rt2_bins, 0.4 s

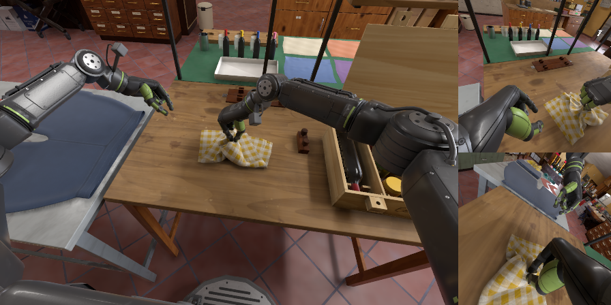R 551 72 62, -1 0 -100, 18 98 0, 0, tips 15 30 124, 18 43 123, 6 45 62, -10 43 56, -22 42 51. L 580 279 133, -25 -63 -73, -97 14 21, 8, tips 15 -30 124, 15 -63 125, 6 -43 74, -10 -40 66, -21 -39 59. Base. Head 8 50. Camera 100 13 533, 63 9 -77, 14 -99 0

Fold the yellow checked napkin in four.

0 126 127 144 126 125 136 255 128 128 128 128 128 128 128 128 128 128 128 128 128 128 128 127 128 129 126 128 128 225 127 129 128 129 126 128 128 128 128 128 128 128 128 128 128 128 128 128 128 128
